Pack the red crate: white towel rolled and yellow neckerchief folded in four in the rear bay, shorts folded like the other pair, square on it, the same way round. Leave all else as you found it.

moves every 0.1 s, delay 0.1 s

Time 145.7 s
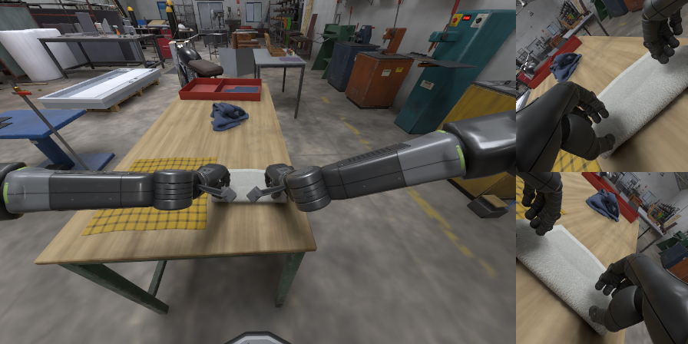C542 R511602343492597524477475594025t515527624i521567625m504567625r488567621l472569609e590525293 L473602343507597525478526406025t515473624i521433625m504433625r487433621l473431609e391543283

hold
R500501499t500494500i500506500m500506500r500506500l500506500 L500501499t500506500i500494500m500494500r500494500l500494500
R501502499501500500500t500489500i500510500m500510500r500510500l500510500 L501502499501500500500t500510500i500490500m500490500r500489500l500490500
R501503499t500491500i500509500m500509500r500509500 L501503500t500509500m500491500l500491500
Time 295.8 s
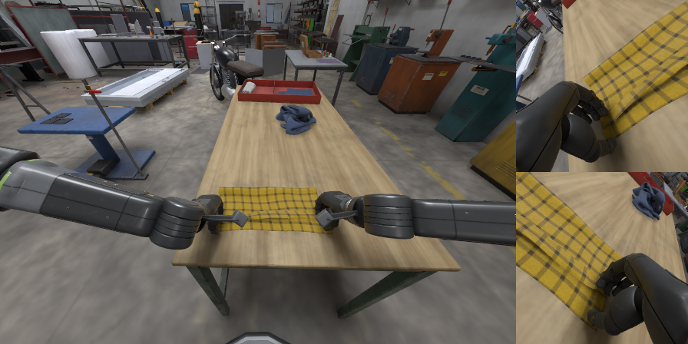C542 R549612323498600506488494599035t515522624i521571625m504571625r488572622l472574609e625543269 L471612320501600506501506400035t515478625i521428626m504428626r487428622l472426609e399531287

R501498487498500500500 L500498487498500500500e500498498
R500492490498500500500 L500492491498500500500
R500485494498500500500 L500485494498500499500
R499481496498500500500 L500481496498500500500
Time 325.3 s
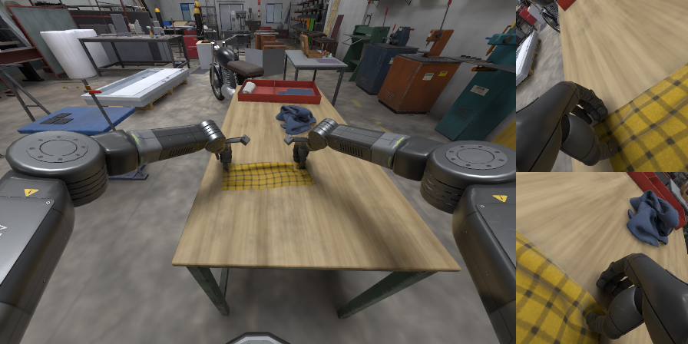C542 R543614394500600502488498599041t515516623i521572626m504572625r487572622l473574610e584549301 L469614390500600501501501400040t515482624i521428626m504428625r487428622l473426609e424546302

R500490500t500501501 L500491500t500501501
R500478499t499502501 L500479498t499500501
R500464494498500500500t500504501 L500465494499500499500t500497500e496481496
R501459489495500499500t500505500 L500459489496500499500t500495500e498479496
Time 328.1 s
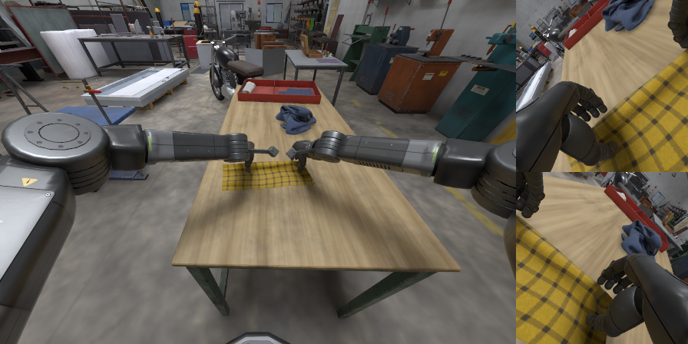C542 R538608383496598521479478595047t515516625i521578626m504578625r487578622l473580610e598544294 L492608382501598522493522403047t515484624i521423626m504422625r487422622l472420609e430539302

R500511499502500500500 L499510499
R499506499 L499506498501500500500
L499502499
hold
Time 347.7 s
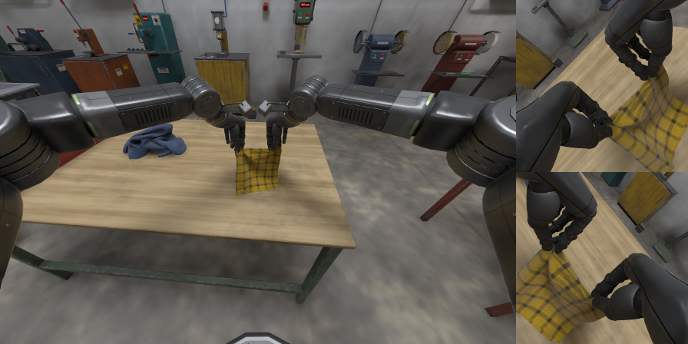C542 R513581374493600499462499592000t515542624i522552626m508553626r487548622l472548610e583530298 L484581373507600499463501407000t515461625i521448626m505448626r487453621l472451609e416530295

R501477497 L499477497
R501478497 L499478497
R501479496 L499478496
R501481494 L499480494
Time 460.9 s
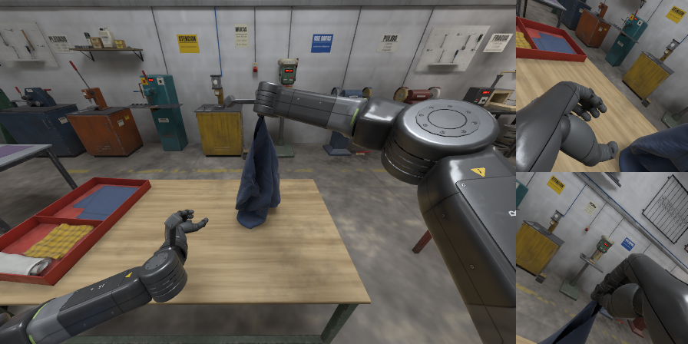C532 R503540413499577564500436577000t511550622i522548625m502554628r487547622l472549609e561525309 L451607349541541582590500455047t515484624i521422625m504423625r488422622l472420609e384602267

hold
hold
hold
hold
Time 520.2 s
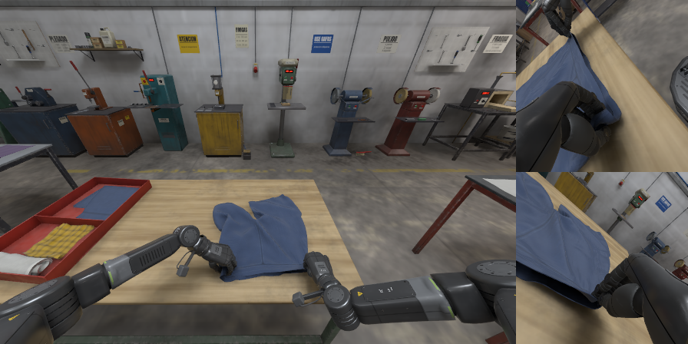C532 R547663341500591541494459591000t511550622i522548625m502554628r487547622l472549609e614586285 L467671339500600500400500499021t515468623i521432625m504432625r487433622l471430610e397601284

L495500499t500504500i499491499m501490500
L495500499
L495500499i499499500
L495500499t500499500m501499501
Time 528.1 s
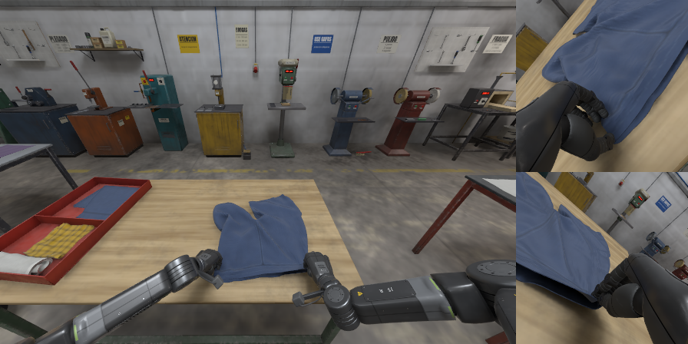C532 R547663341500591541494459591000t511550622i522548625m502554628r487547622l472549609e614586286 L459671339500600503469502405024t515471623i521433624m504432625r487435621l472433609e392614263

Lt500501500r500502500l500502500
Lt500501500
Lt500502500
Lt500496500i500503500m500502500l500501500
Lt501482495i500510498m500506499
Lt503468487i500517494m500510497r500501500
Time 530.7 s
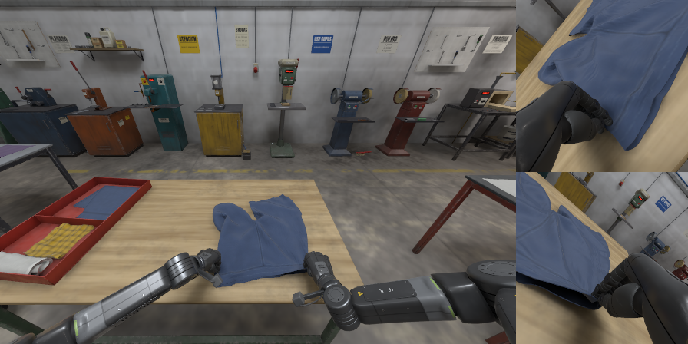C532 R547663341500591541494459591000t510550622i522548625m502554628r487547622l472549609e614586286 L459671339500600502467501406000t514441618i522448626m503451626r487453622l472451609e392613264

Lt506478484m502514492
hold
Li496521489
Lt507481486
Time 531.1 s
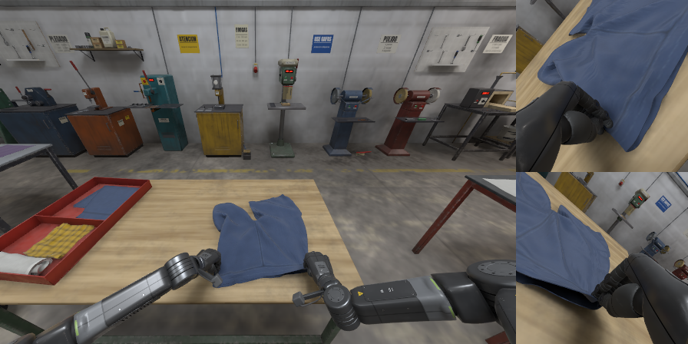C532 R547663340500591541494459591000t510550622i522548625m502554628r487547622l472549609e614586286 L459671339500600501467501406000t513438616i522452624m503453625r487453622l472451609e392613264

hold
L501495499500498500500t505490493i498513494m502505496r499495501l499495501
L502489498499496500500t503518505i499493500m499486502r499481502l497482502
L503484497499494500500t501543509i501471502m499467503r498471502l499470501
L503483497499494500500t499551510i501465503m498464505r500476500l502471499
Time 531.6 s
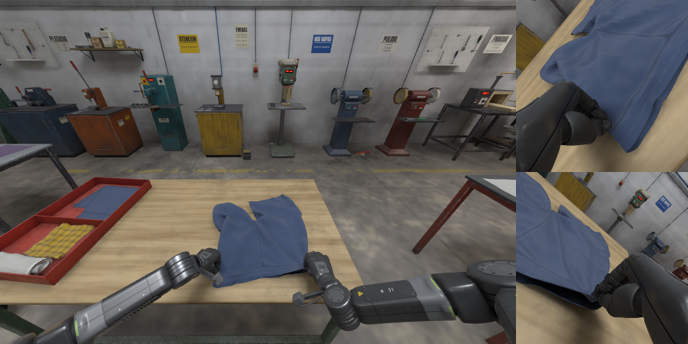C532 R547663340500591541494459591000t510550622i522548625m502554628r487547622l472549609e614586285 L459668339500600501471501404000t514438614i521452623m504456620r486440623l470439611e392613264

L504487495498494500500i502469503m500467504r502487498
L505492494497494500500t502526502i499485499m502486499r502491498l502492498
L506497492495494501500
L507498492495494501500
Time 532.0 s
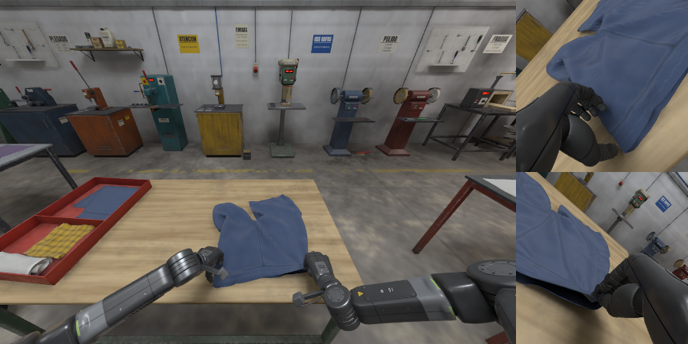C532 R547663341500591541494459591000t510550622i522548625m502554628r487547622l472549609e614586286 L461664337500600497479498402055t514488625i521418625m504418625r488419622l472415610e393614265

L507498492495494501500
L506498492495494500500
L506498492495494500500
L506498491495494500500
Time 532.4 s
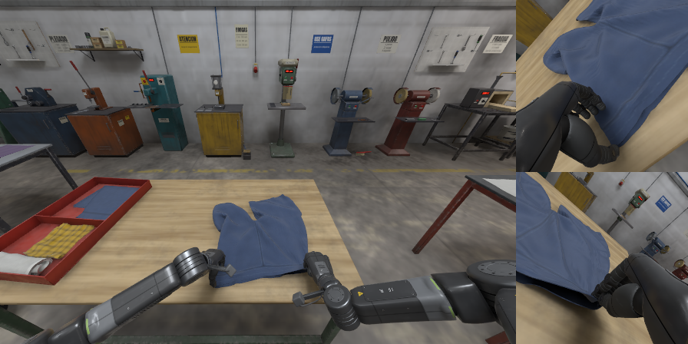C532 R547663340500591541494459591000t510550622i522548625m502554628r487547622l472549609e614586285 L464664334500600490488490401057t515489624i521417625m504417625r488417622l472414609e397616266

L505498493497496501500
L502498497498498501500
L500499499
hold
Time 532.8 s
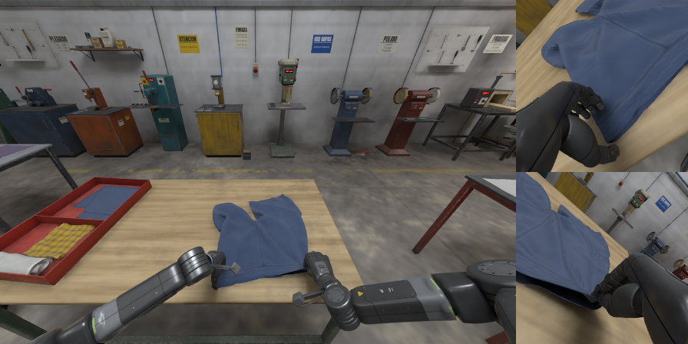C532 R547663340500591541494459591000t510550622i522548625m502554628r487547622l472549609e614586286 L465663332500599486493486401057t515489624i521417625m504417625r488417622l472414609e399617267

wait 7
R500499500 L500499500
R500499501 L500499501 B499500500
R500499503 L500499503 B497500500
R499499504 L500499504 B495500500
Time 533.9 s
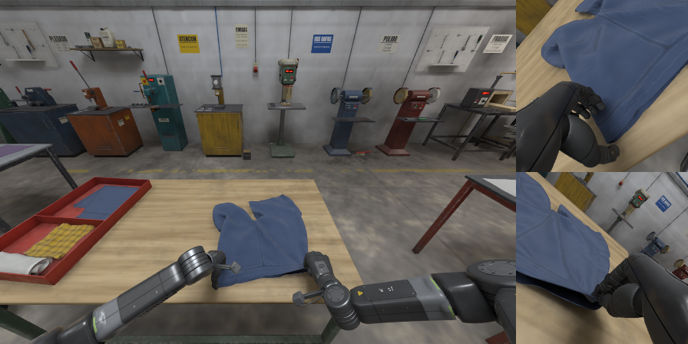C532 R547663341500591541494459591000t510550622i522548625m502554628r487547622l472549609e614586285 L465663332500599486492486401057t515489624i521417625m504417625r488417622l472414609e399617267

R499499504 L500499504 B494500500
R500499505 L499499505 B493500500
R500499507 L499499508 B492500500
R500498509 L500499510 B491500500
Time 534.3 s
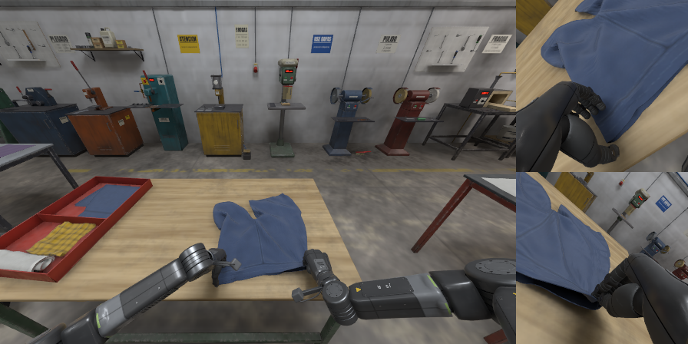C532 R547663343500591541494459591000t510550622i522548625m502554628r487547622l472549609e614586287 L465663334500599486492486401057t515489624i521417625m504417625r488417622l472414609e400617269

R500498510 L500499510 B489500500
R500499511 L500498511 B488500500
R500499512 L499499512 B487500500
R499498512e495497507 L500499512 B487500500
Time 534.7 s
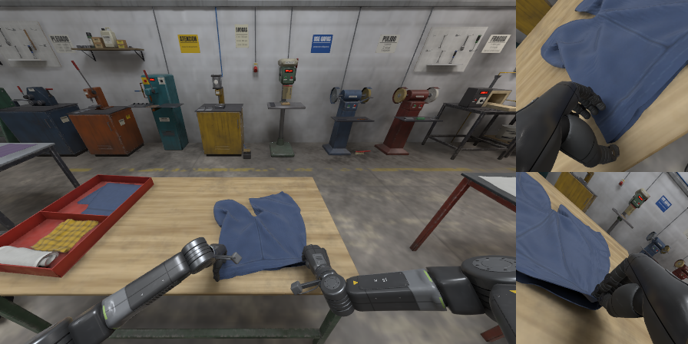C532 R547663347500591541494459591000t510550622i522548625m502554628r487547622l472549609e613586287 L465664338500599486493486401057t515489624i521417625m504417625r488417622l472414609e402617271

R499499514e494498507 L499499514 B486500500
R499499515e494498507 L499498515 B485500500
R500499516e495498506 L499499516 B484500500
R500498515e494498506 L500499516 B484500500
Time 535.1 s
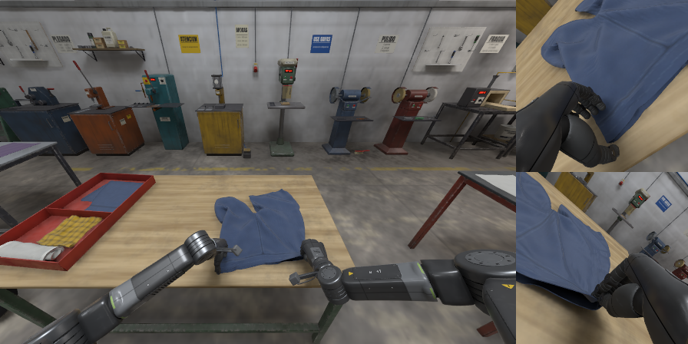C532 R547663353500591541494459591000t510550622i522548625m502554628r487547622l472549609e611585289 L465663344500599486493486401057t515489624i521417625m504417625r488417622l472414609e404616274

R500498515e494499506 L500498516 B484500500
R500498517e494499506 L500499517 B483500500
R500499517e493500506 L500500517 B482500500
R499498516e493499506 L500498516 B483500499
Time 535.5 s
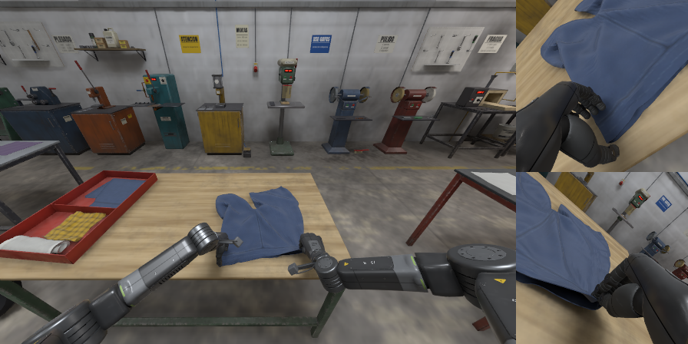C532 R547663361500591541494459591000t510550622i522548625m502554628r487547622l472549609e609584293 L465664352500599485492485401057t515489624i521417625m504417625r488417622l472414609e407615279

R499499517e492499507 L499498517 B483500499
R500499517 L500499517 B483500500
R500498517 L499499517 B483500500
R500498516 L500498516 B483500500
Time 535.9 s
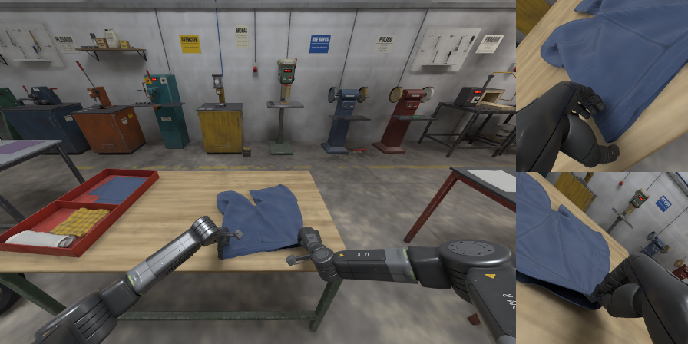C532 R547663368499591541494459591000t510550622i522548625m502554628r487547622l472549609e606584295 L465664359500599485492485401057t515489624i521417625m504417625r488417622l472414609e410614283

R500499515 L500499515 B484500500
R500499515 L499499515 B485500500
R500498514 L499499514 B485500500
R500498514e492498507 L500499514 B486500500
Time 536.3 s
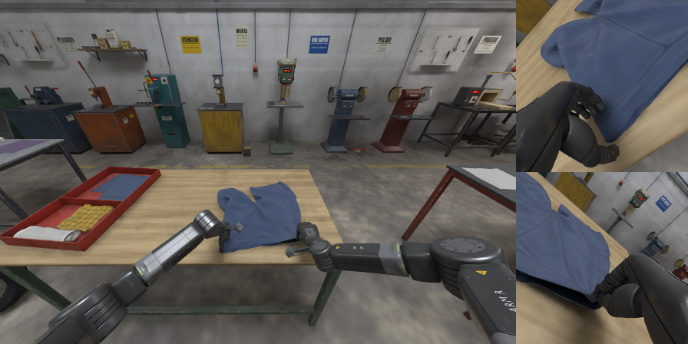C532 R547663375500591541494459591000t510550622i522548625m502554628r487547622l472549609e603584297 L465664366500599486492486401057t515489624i521417625m504417625r488417622l472414609e413613287

R499498512e492498507 L500499513 B487500500
R499499511e492499506 L500499511 B488500500
R500500510 L499499511 B489500500
R500499510 L499498510 B490500500
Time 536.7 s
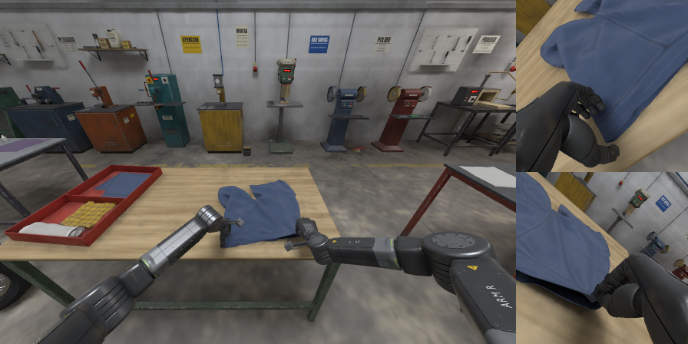C532 R547663380499591541494459591000t510550622i522548625m502554628r487547622l472549609e600584298 L465664371500599486492486401057t515489624i521417625m504417625r488417622l472414609e417611289

R499499508 L500499508 B491500500
R500498507 L500499507 B492500500
R500498505 L500499506 B493500500
R500498504 L500498504 B495500500
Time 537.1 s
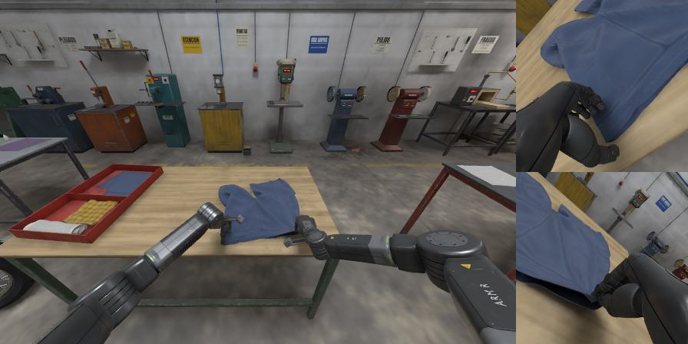C532 R547663384500591541494459591000t510550622i522548625m502554628r487547622l472549609e598584300 L465664375500599486492486401057t515489624i521417625m504417625r488417622l472414609e419610291

R499499503 L500499502 B496500500
L499499502
R500499501
hold
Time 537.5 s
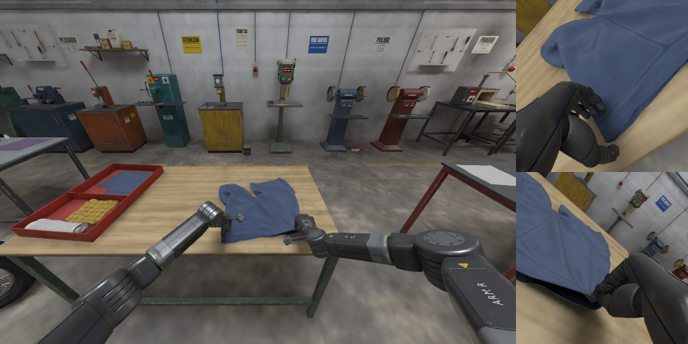C532 R546663385500591541494459591000t510550622i522548625m502554628r487547622l472549609e597584300 L465664376500599486492486401057t515489624i521417625m504417625r488417622l472414609e420609292

L500499499
hold
R500498498
hold
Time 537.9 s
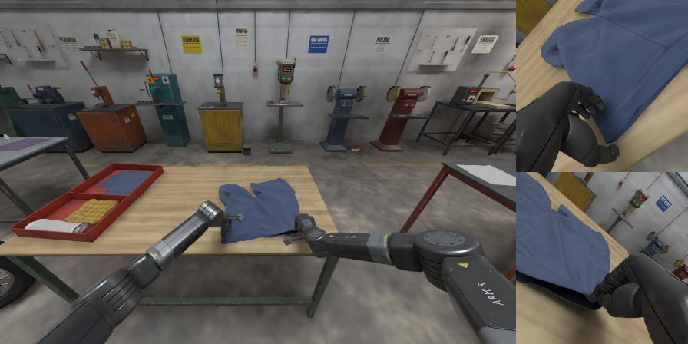C533 R547663385499591541494459591000t510550622i522548625m502554628r487547622l472549609e597584300 L465664376500599486492486401057t515489624i521417625m504417625r488417622l472414609e420609292

hold
hold
R500498499 L499508499
L499517500
L499516499
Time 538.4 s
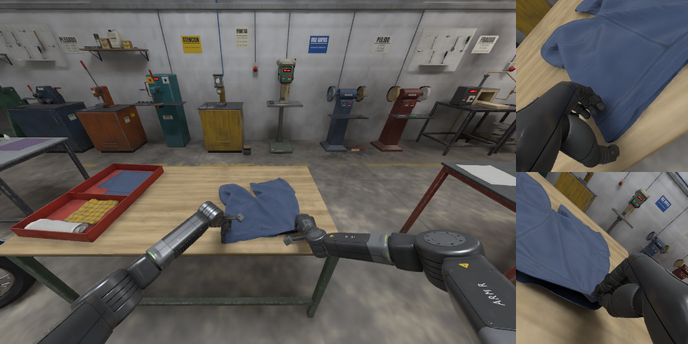C533 R547663385500591541494459591000t510550622i522548625m502554628r487547622l472549609e597584300 L465664376500599486492486401057t515489624i521417625m504417625r488417622l472414609e420609292

L500507499
L500502499501500499500
R499499497 L500502498
R499499490 L499501491
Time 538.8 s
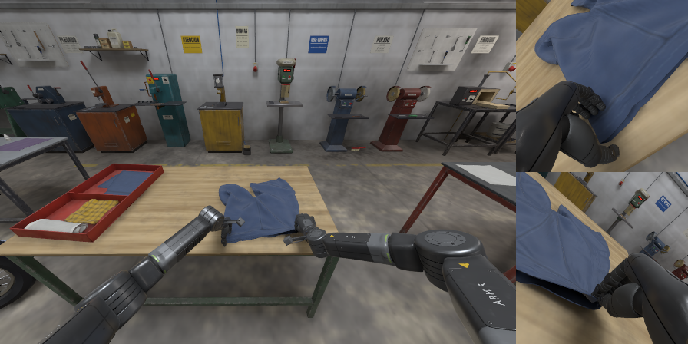C533 R547663385500591541494459591000t510550622i522548625m502554628r487547622l472549609e597584300 L465669376500599486492486401057t515489624i521417625m504417625r488417622l472414609e422611291

R498499482 L500500483
R498499477 L500500477
R498499477 L500500476m500500501
R498499477e508499495 L499500476i501501501
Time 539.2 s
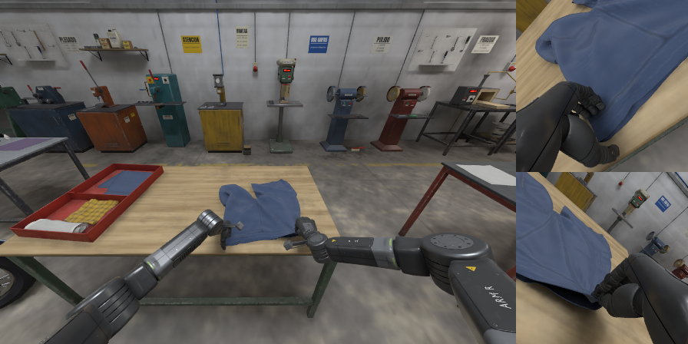C533 R546663379500591541494459591000t510550622i522548625m502554628r487547622l472549609e600584298 L465670371500599487492487401058t515489624i521417625m504417625r488417622l472414609e418613288

R498499477e507499495 L500500477
R497500477e507500495 L500500477m500501500
R498500477e507501494 L500500477i500501500m500502500
R498500477 L499500477
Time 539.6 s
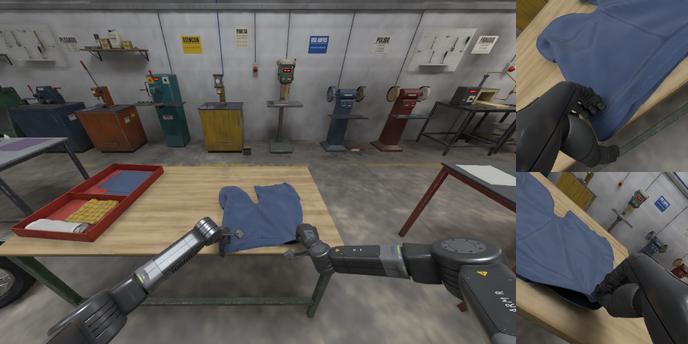C532 R546663372500591541494459591000t510550622i522548625m502554628r487547622l472549609e604584296 L465670364500599487492487401058t515489624i521417626m504416626r488417622l472414609e413616282

R498499478 L500500478
R498499485 L500500486
Li500501499
hold
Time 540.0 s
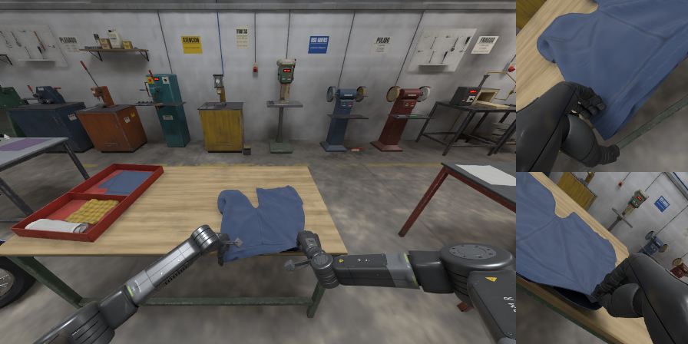C532 R545663363500591541494459591000t510550622i522548625m502554628r487547622l472549609e606585293 L465670355500599487492487401058t515489624i521417626m504417626r488417622l472414609e410617278

Lm500501499
hold
hold
Li500499500
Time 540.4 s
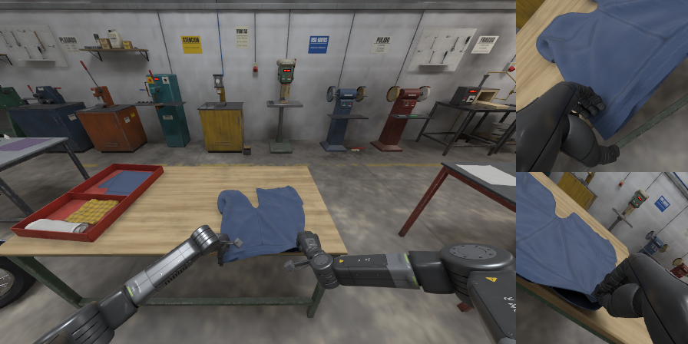C532 R545663363500591541494459591000t510550622i522548625m502554628r487547622l472549609e606585293 L465670355500599486492487401057t515489624i521418625m504418625r488417622l472414609e410617278

R499499500
R499499500 Lm500500501
Li500500501
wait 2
L498499497507500500500i500499500
L497497495515500500500
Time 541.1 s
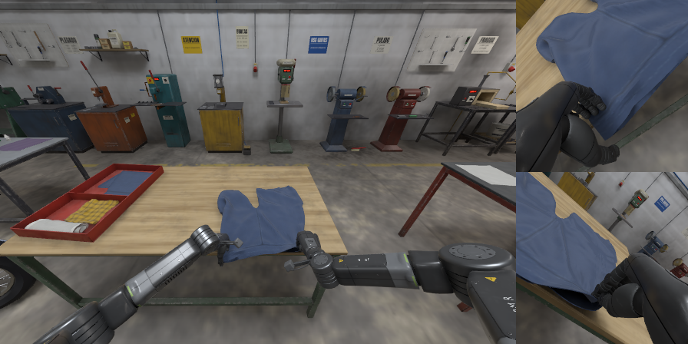C532 R544663363500591541494459591000t510550622i522548625m502554628r487547622l472549609e606585293 L465670355500599486492487401057t515489624i521418626m504417625r488417622l472414609e410617278

L497499494518500500500
L499500495517500500500e491508480
L499503496516500500500e494508482
L500503497515500500500
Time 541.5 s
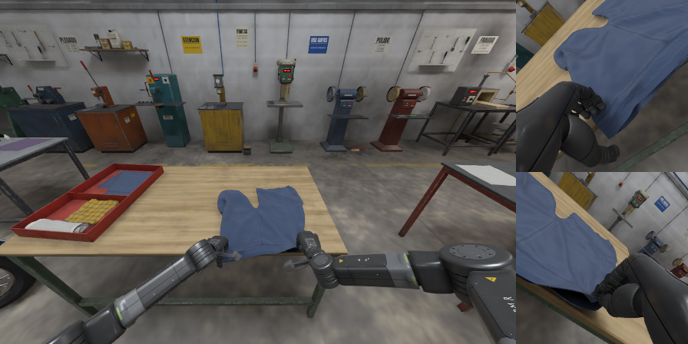C532 R544663363500591541494459591000t510550622i522548625m502554628r487547622l472549609e606585293 L464669354500600505492505400058t515489624i521417626m504417626r488417622l472414609e406620270

L499503497515500500500
L499503497516500500500
L499504496516500500500
L500504497516500500500
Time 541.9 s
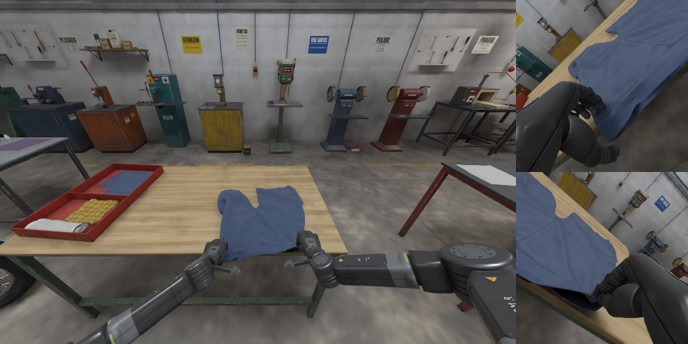C532 R544663363500591541494459591000t510550622i522548625m502554628r487547622l472549609e606585293 L464671354500596529492529405058t515489624i521417626m504417626r488417622l472414609e405624262

L499504498517499500500
L500504499517499500500
L499504500517500501500e513512479
L499503500517500501500e515511480
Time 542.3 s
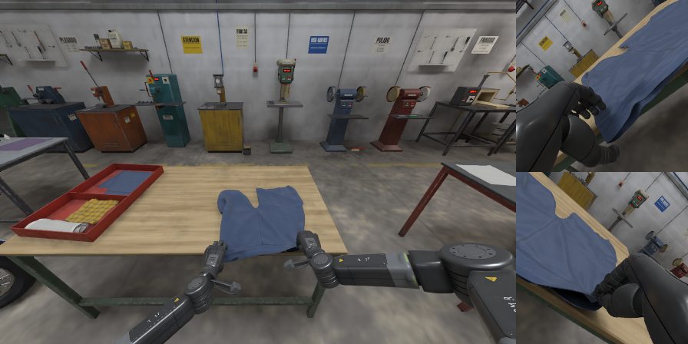C532 R545663363500591541494459591000t510550622i522548625m502554628r487547622l472549609e606585294 L464673354500587550493550413058t515489624i521417626m504417626r488417622l472414609e409630252

L499504500517500501500
L499504500517500500500
L499505500517500500500
L500504500516500500500
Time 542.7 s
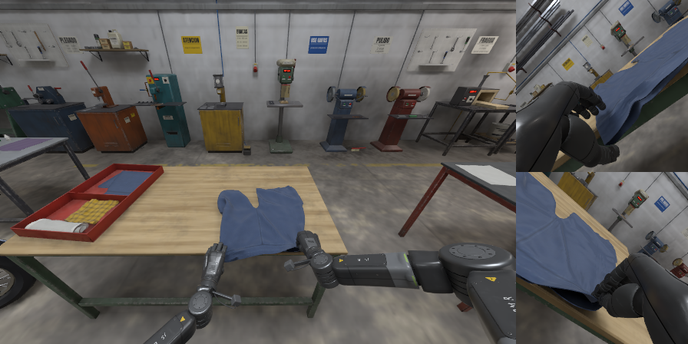C532 R544663363500591541494459591000t510550622i522548625m502554628r487547622l472549609e606585294 L464674355499575566492566425058t515489624i521417626m504417626r488417622l472414609e415634245

L501501500511500500500
hold
hold
hold
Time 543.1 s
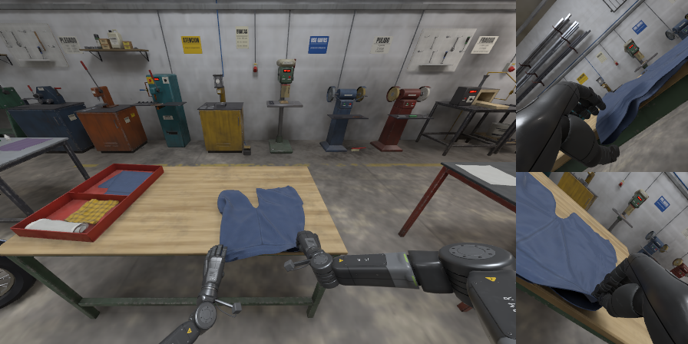C532 R544663363500591541494459591000t510550622i522548625m502554628r487547622l472549609e606585294 L464675356499562579492578438058t515489624i521417626m504417626r488417622l472414609e417635245

L500500501
L500502504
L499504506
L499504506
hold
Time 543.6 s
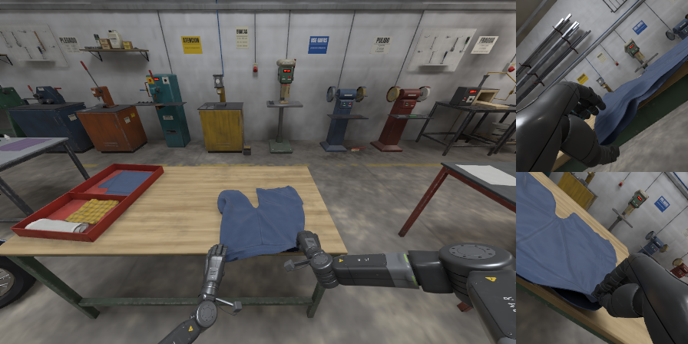C532 R544663363500591541494459591000t510550622i522548625m502554628r487547622l472549609e606585294 L464676358499562579492578438058t515489624i521417626m504417626r488417622l472414609e418635247

hold
hold
Lt500497500i500502500m500503500r500503500l500503500
L499498499t500495500i500505500m500505500r500505500l500505500
L500498498t500495500m500505500r500505500l500505500
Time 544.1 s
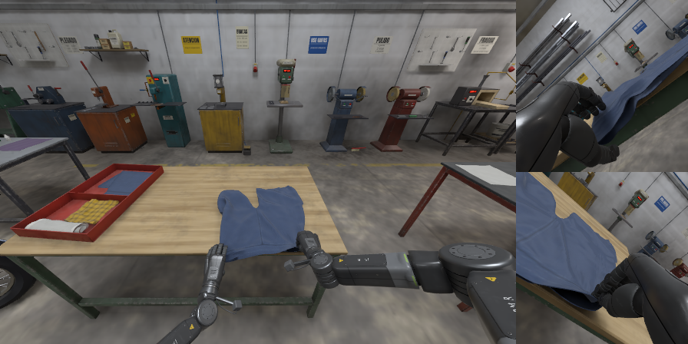C532 R544663363500591541494459591000t510550622i522548625m502554628r487547622l472549609e606585294 L464677358499562579492578438056t515489624i521417626m504418626r488418622l473415609e418635248

L500497498t500496500i500505500m500506500r500505500l500505500
Lt500496500i500505500m500506500r500505500l500505500
L499497499t500496500i500506500m500506500r500505500l500505500
L499498498t500496500i500506500m500506500r500505500l500505500
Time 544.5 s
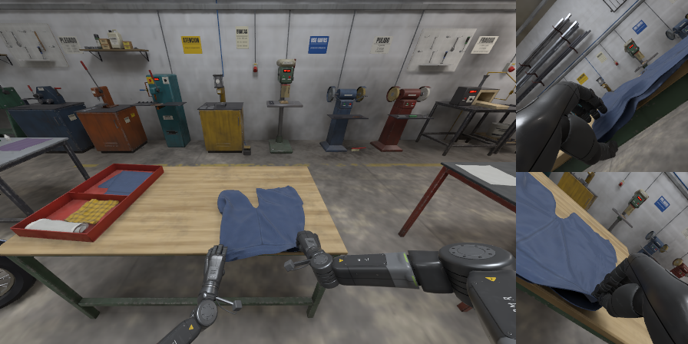C532 R544663363500591541494459591000t510550622i522548625m502554628r487547622l472549609e606585294 L464676358499562579492578438044t515483624i521424626m504426626r488424622l472422609e418635247

L500498498t500496500i500506500m500506500r500505500l500505500
L500498498t500496500i500506500m500506500r500505500l500505500
L500497498t500495500i500506500m500506500r500505500l500505500
Lt500495500i500507500m500507499r500505500l500505500
